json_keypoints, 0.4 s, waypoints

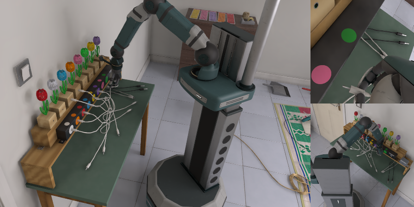R 387 -395 158, 50 34 -80, -62 -50 -60, 1, tips 17 34 107, 19 55 109, 6 45 63. Base. Camera 877 855 1040, -44 -68 -59, -86 50 7
{"arm": {"points": [326.9, -435.7, 254.3, 393.1, -390.0, 164.7, 380.2, -400.4, 152.2], "thumb": [16.9, 34.2, 106.5], "index": [19.0, 54.7, 109.1], "middle": [6.2, 45.4, 62.8]}, "base": [0.0, 0.0, 0.000]}

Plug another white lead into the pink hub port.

{"arm": {"points": [332.4, -438.1, 256.3, 398.3, -392.4, 166.4, 385.9, -402.4, 154.4], "thumb": [18.1, 40.3, 104.0], "index": [20.1, 47.5, 105.4], "middle": [6.2, 45.4, 62.7]}}
